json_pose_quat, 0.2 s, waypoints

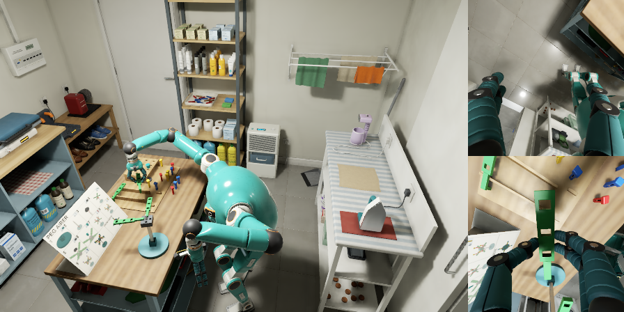R 496 -349 1045, -1 -1 -100, -100 1 1, 20, tips 0 -18 145, 12 19 146, -12 18 147. L 320 420 1130, 0 0 -100, 0 -100 0, 126, tips 0 75 145, 12 -74 147, -12 -74 147. Base. Camera 418 1154 2201, -28 -77 -58, -94 35 -2
{"right": {"position": [0.496, -0.349, 1.045], "rotation": [0.005, 0.704, -0.710, 0.000], "gripper": 0.020, "thumb": [0.000, -0.018, 0.145], "index": [0.012, 0.019, 0.146], "middle": [-0.012, 0.018, 0.147]}, "left": {"position": [0.320, 0.420, 1.130], "rotation": [0.000, -1.000, 0.000, -0.001], "gripper": 0.126, "thumb": [0.000, 0.075, 0.145], "index": [0.012, -0.074, 0.147], "middle": [-0.012, -0.074, 0.147]}, "base": [0.000, 0.000, 0.000]}

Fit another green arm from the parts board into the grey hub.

{"right": {"position": [0.497, -0.307, 1.064], "rotation": [0.006, 0.801, -0.598, -0.002], "gripper": 0.005, "thumb": [0.000, -0.004, 0.140], "index": [0.012, 0.007, 0.142], "middle": [-0.012, 0.006, 0.143]}}
